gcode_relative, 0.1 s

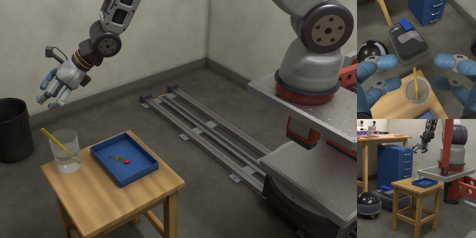R 919 -422 725, 66 -34 -67, -46 -89 1, 45, tips 18 -31 130, 18 30 130, -18 31 130, -18 -30 131. Camera 1126 491 1255, -49 -66 -57, -80 59 0

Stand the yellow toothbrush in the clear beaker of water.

M2
